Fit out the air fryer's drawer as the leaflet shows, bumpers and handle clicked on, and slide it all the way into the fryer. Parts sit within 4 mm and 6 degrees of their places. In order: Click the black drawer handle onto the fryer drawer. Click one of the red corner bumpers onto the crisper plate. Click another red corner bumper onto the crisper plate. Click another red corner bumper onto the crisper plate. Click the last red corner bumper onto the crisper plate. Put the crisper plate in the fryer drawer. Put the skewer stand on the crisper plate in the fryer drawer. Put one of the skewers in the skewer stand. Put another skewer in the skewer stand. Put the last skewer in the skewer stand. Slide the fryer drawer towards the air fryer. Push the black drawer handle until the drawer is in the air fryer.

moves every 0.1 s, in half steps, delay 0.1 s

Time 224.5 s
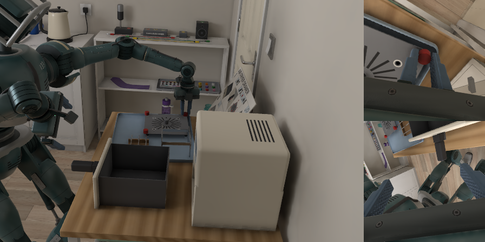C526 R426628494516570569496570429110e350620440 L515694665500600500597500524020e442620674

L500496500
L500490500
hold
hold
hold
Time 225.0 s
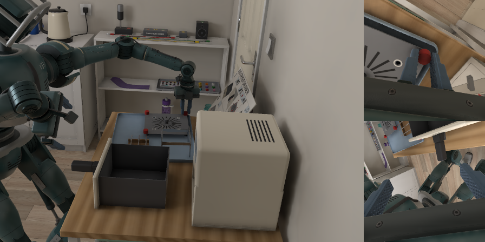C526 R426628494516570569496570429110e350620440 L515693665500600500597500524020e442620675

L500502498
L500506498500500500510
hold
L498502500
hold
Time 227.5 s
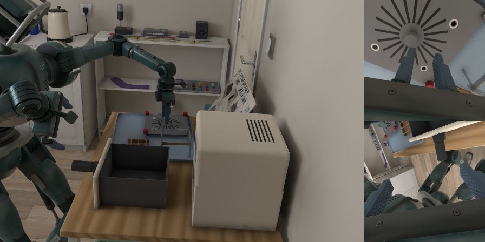C526 R426628494516570569496570429110e350620440 L491685632501600500525499403030e434620682

L459500443500568500500
L459500441500568500500e512488488
L459498441500568500500
L459498439498568500500
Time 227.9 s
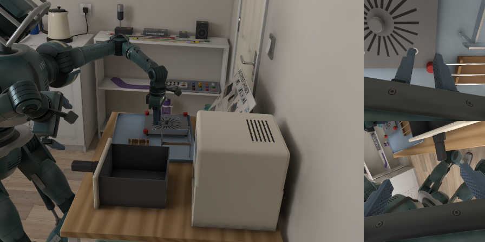C526 R426628494516570569496570429110e350620440 L482685620500600500475500403030e436619680

L457500439498568500500
L457500439500568500500
L457500439500568500500
L455500437500564500500
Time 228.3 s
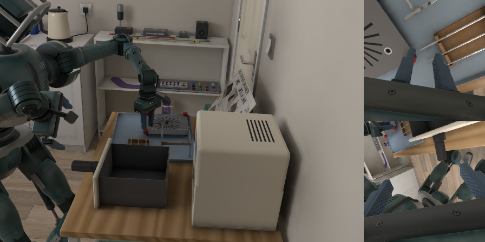C526 R426628494516570569496570429110e350620440 L472685607500600500431500428030e441617676

L451500431500546500500e535480459
L445500423500526502500e541474447
L440498415500512502500
L436500411
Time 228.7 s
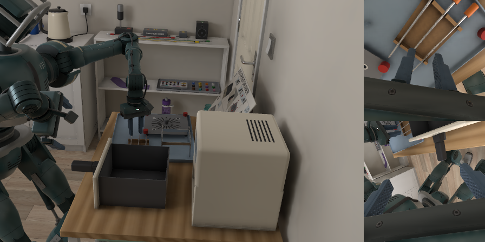C526 R426628494516570569496570429110e350620440 L461685592500600500413500451030e448613667

L436500409498500500500
L440500415
L453508435e527492429
L471516459e517498450
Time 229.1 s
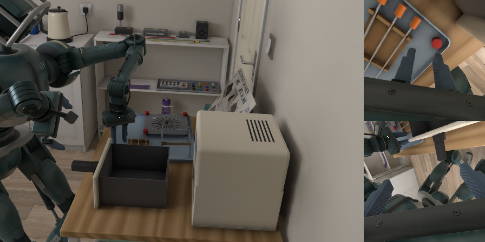C526 R426628494516570569496570429110e350620440 L448685574500600500412500452030e458610648

L488512482e508502480
L496506496e502502496
hold
hold
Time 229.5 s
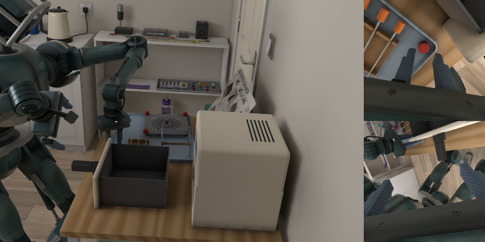C526 R426628494516570569496570429110e350620440 L446687571500600500412500452030e460610642

L500516502
L500534504500498500500
L500536504
L500528502
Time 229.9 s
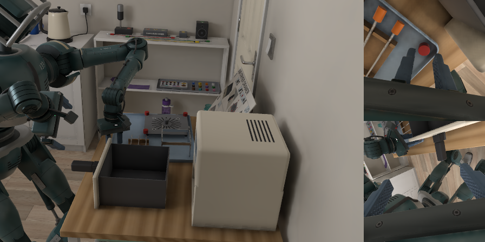C526 R426628494516570569496570429110e350620440 L445692571500600500413500451030e460612641

L500524500
L500522500
L500514500
hold
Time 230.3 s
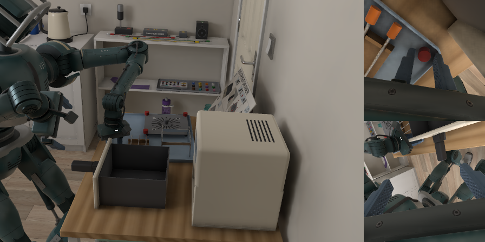C526 R426628494516570569496570429110e350620440 L445696572500600500413500451030e461615641

L500502500500500500470
hold
hold
hold
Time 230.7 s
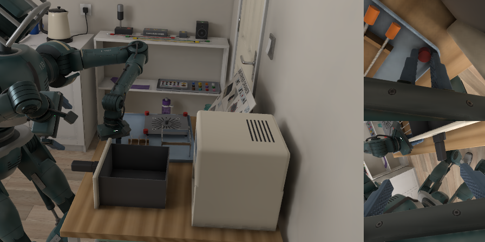C526 R426628494516570569496570429110e350620440 L445696571500600500413500451020e461615640

hold
hold
L506476504
L514450510500498500500
L530438521500484500500
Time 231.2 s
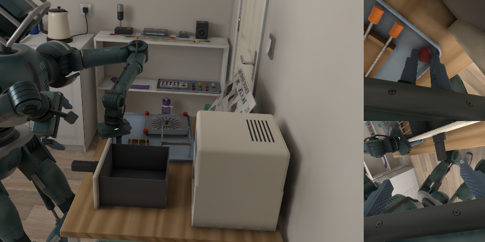C526 R426628494516570569496570429110e350620440 L446693572500600499413500451020e461615641

L547438533500468500500e477470550
L563438543502458500500
L571440549502456500500
L577450556500456500500
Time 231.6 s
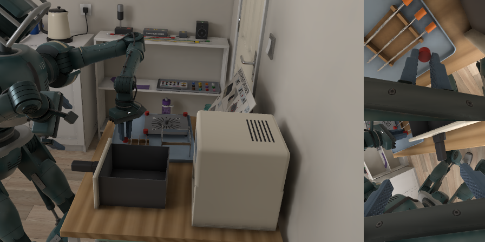C526 R426628494516570569496571429110e350620440 L457680579500600500427500432020e456609651

L583462560500456500500
L587478562500456500500e479500534
L589492562502458500500
L589500562502458500500
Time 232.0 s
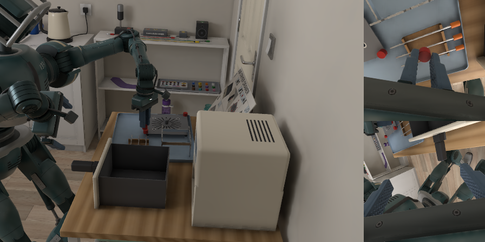C526 R426627494516570569496570429110e350620440 L475673591500600499453499412020e451609662

L589504562500458500500
L587506562500458500500
L587512562502458500500
L585526560502456498500e508506490
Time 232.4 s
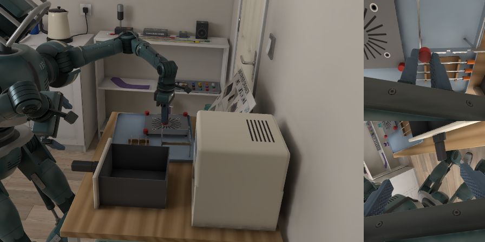C526 R426628494516570569496570429110e350620440 L494673604499600499482499402020e449611665

L583538556500456498500e512508484
L579546554500458498500e516514478
L571550549502462500500e519516472
L549546533500472500500
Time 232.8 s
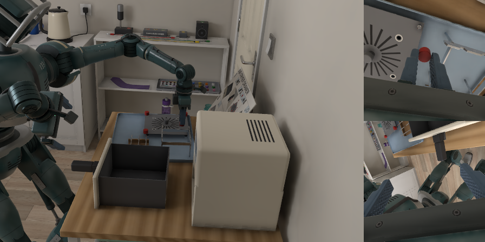C526 R426628494516570569496570429110e350620440 L512682617499600500514500401020e452613662

L528538517500484498500
L510522506
hold
hold
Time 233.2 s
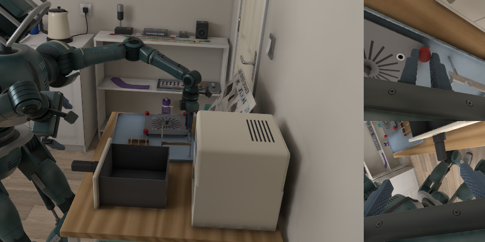C526 R426628494516570569496570429110e350620440 L517688620500600500525500403020e454616658

L500500498
hold
L500506498
L498512500
L496516500
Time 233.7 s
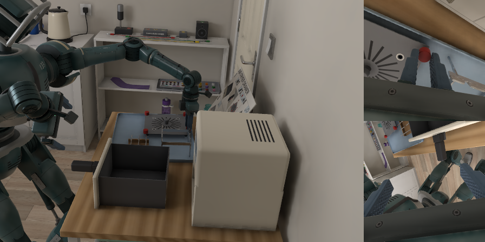C526 R426628494516570569496570429110e350620440 L517688620500600500525500403020e454616658

L498516500
L500514500
hold
hold
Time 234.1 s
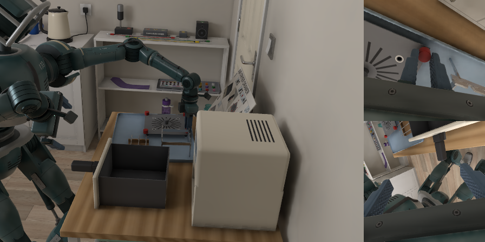C526 R426628494516570569496570429110e350620440 L517691620500600500525500403020e454618658

hold
hold
L500510500
L500518500500500500510
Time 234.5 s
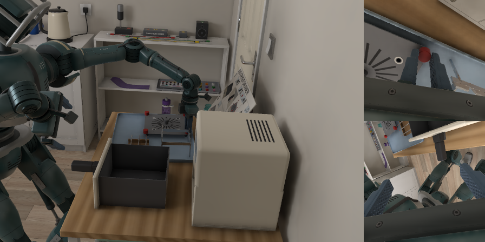C526 R426628494516570569496570429110e350620440 L517692620500600500524500403020e454618658

L500516500500500500507
hold
hold
L498496500
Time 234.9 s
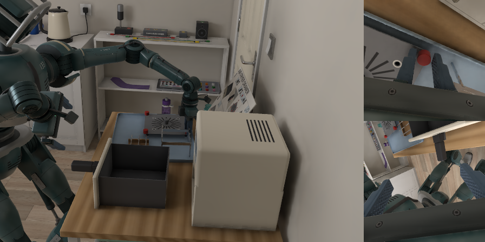C526 R426628494516570569496570429110e350620440 L517694620500600500525500403027e455619657

L500484500
L500474500
L500478498
L500492500
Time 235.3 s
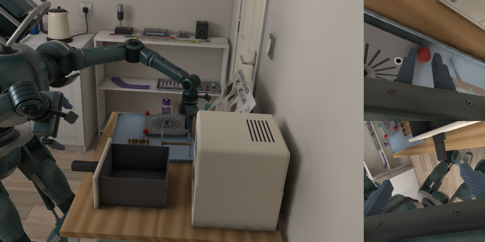C526 R426628494516570569496570429110e350620440 L517691620500600499525499403027e454618658

hold
L500500500500500500485
hold
hold
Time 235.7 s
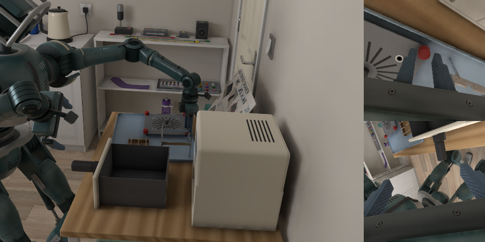C526 R426628494516570569496570429110e350620440 L517690620500600500525500403023e454617658

hold
L500502500
L500514500
L500526500
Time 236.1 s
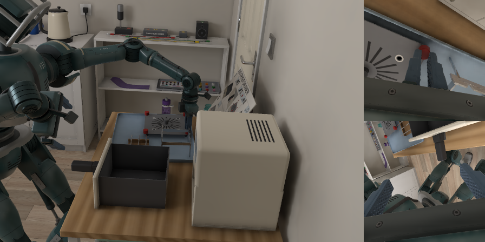C526 R426628494516570569496570429110e350620440 L517690620500600500525500403012e454617658

L500532500
L500540502
L500542502
L500538502
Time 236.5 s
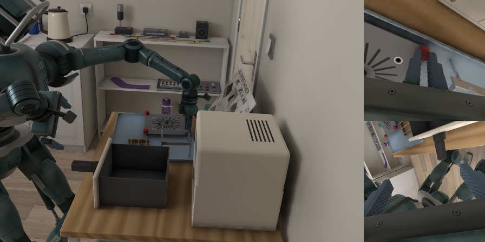C526 R425627494517570569496571429110e350620440 L517692620501600499525499403012e454619658

L500526502
L500512502
L500500502e500490500
L500490500500500500518e500488500
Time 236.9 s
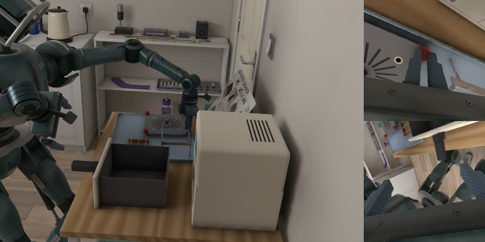C526 R426628494516570569496570429110e350620440 L517692620500600500525500403012e455619658

L500490500
hold
hold
hold
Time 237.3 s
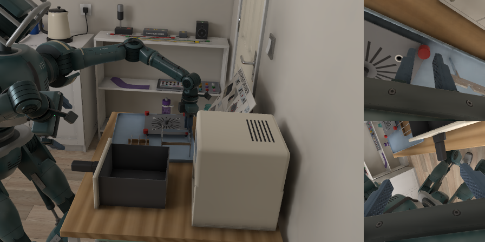C526 R426627494516570569496570429110e350620440 L517690620500600500525500403030e454617658

L500512500
L500522500500500500470
L500520500
hold
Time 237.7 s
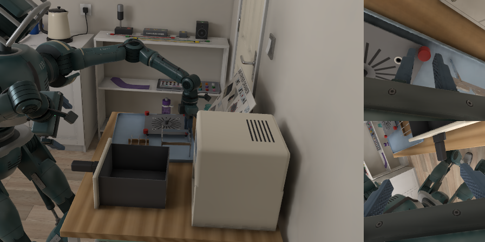C526 R426628494516570569496570429110e350620440 L517693620500600500525500403028e455618658

hold
L500500500
L500496500
L500492500
L500490500
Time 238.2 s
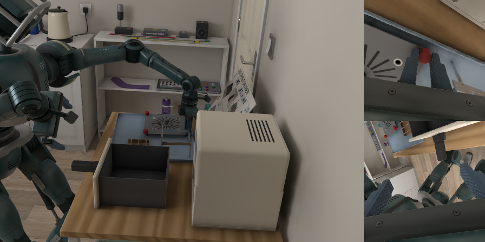C526 R426628494516570569496570429110e350620440 L517693620500600500525500403020e455618658

hold
hold
hold
L500504500
L500508500500500500510
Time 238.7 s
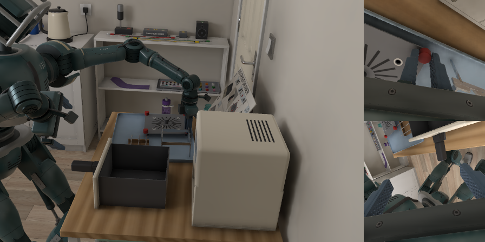C526 R426628494516570569496570429110e350620440 L517692620500600500525500403020e454618658

hold
L500502500
hold
hold
hold
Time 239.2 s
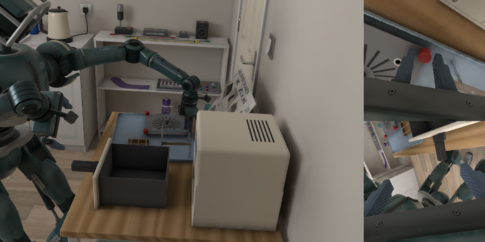C526 R426628494516570569496570429110e350620440 L517693620500600500525499403030e454618658

L502482508
L500466518500500500514
L477464536
L449472551
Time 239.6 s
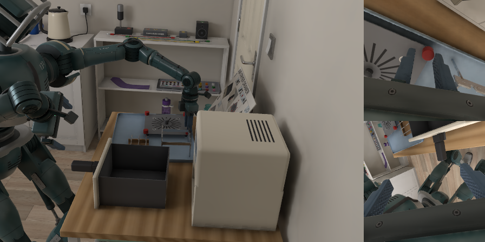C526 R426628494516570569496570429110e350620440 L516689622500600500524499403035e454617659

L433478559
L429480557
L429482553502500502500
L433484549
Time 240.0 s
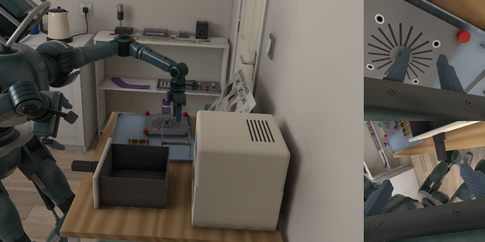C526 R426628494516570569496571429110e350620440 L502684634501600499525499403044e442618675

L451496537
L472510523
hold
hold
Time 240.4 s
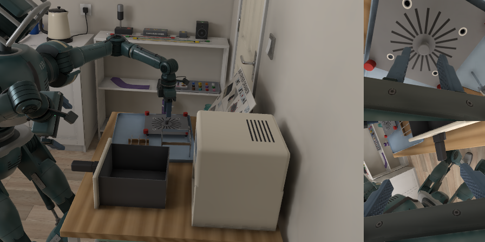C526 R426628494516570569496571429110e350620440 L493684641500600500524500403044e432621684

L500500500
hold
L500504500
L500522498
L500542498
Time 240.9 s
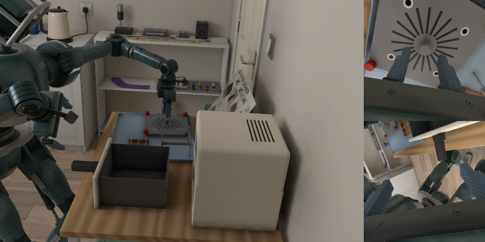C526 R426628494516570569496570429110e350620440 L493685641500600500524500403044e432621684

L500548498500500498500
L500542498
L498524500
L500508500
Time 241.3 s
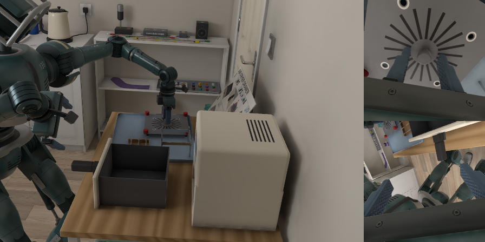C526 R426628494516570569496570429110e350620440 L493693641500600500524500403044e433622683

L500500500
L500500500500500500460
L500500500500500500460
L500500500500500500461
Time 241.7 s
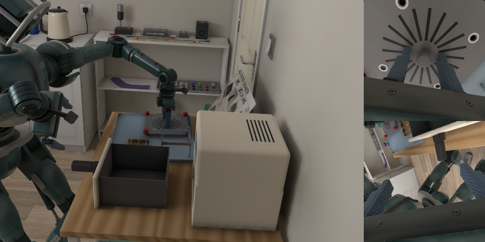C526 R426628494516570569496570429110e350620440 L493695641500600500524500403039e433622683

hold
hold
hold
hold
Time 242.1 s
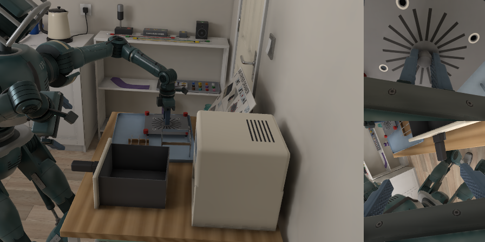C526 R426628494516570569496570429110e350620440 L493695641500600500525500403021e433622683

hold
L500470498
L498440494e494488502
L496410484e494482500
L495394474
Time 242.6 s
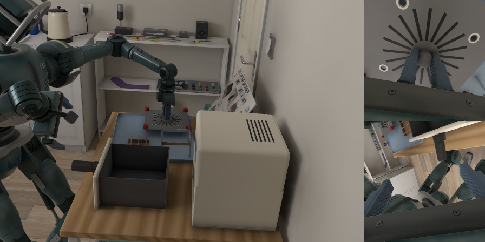C526 R426627494516570569496570429110e350620440 L493686640500600500524500403021e432621683

L495390466
L493394456500502502500
L489410438
L488428418498502500500
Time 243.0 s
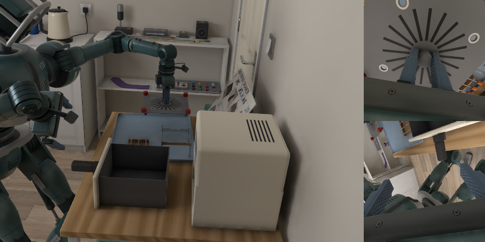C526 R426627494516570569496570429110e350620440 L491664632500600500524500403021e434617682

L484454402e539458457
L482476392500504500500
L480490388
L480498386
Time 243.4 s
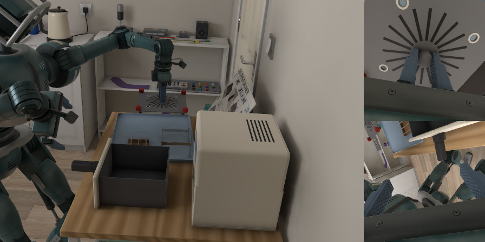C526 R426628494516570569496570429110e350620440 L487655611500600500522501402021e442608673

L480498388498502500500
L478498388e539472425
L478498388498502500500e536472421
L480498388e534476413
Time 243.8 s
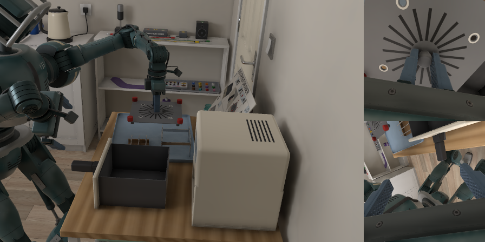C526 R426628494516570569496570429110e350620440 L483655587500600500521500402021e451603658

L480498386498502500500e530482409
L480498388e526486402
L478498388500502500500e520488400
L478500388500504500500e512490398
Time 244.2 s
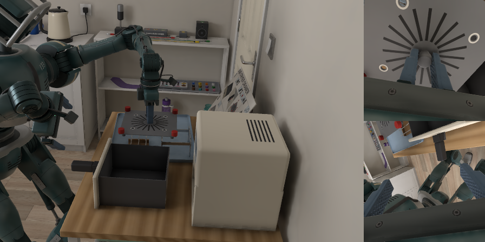C526 R426627494516570569496570429110e350620440 L478655563500600500520500402021e458599638

L478504388e506496396
L480508392e500502398
L480522398498502500500e498514404
L482538410e496522414
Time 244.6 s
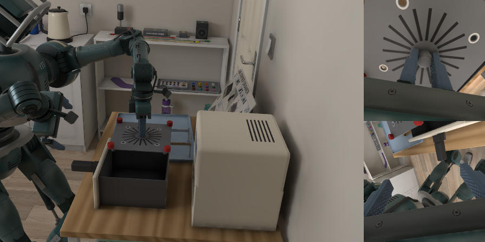C526 R426628494516570569496570429110e350620440 L474657539500600501519501402021e460598615

L489544440e497524442
L497542470e499520470
L500526492
hold
